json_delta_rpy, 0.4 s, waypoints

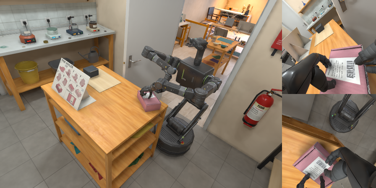R 400 -104 968, 87 -13 -47, -45 11 -88, 16, tips 15 31 124, 23 62 125, 6 62 125, -10 40 66, -21 40 60. L 515 -115 939, 1 -2 -100, -30 95 -3, 46, tips 15 -16 124, 24 -77 125, 7 -78 125, -10 -40 66, -21 -39 60. Base. Camera 1343 647 1807, -56 -56 -60, -76 64 11

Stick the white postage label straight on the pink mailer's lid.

{"right": {"position": {"x": 11.1, "y": -45.6, "z": 70.1}, "rotation": {"roll": 0.0, "pitch": 0.1, "yaw": 0.0}, "thumb": {"thumb_x": 0.0, "thumb_y": -0.1, "thumb_z": 0.0}, "index": {"index_x": 0.8, "index_y": -0.1, "index_z": 0.4}, "middle": {"middle_x": 0.0, "middle_y": -0.1, "middle_z": 0.0}, "ring": {"ring_x": -0.1, "ring_y": 0.1, "ring_z": -0.7}, "little": {"little_x": 0.3, "little_y": 0.0, "little_z": 0.0}}, "left": {"position": {"x": -0.1, "y": 2.6, "z": -10.8}, "rotation": {"roll": 1.4, "pitch": 0.9, "yaw": 0.1}, "grip": 0.51, "thumb": {"thumb_x": 0.0, "thumb_y": 0.1, "thumb_z": 0.2}, "index": {"index_x": -0.3, "index_y": 1.0, "index_z": 0.0}, "middle": {"middle_x": -0.6, "middle_y": -5.6, "middle_z": 3.0}, "ring": {"ring_x": -0.1, "ring_y": 0.0, "ring_z": 0.1}, "little": {"little_x": -0.2, "little_y": 0.1, "little_z": -0.6}}, "base": {"forward": 0.0, "left": 0.1, "turn_left": 0.0}}
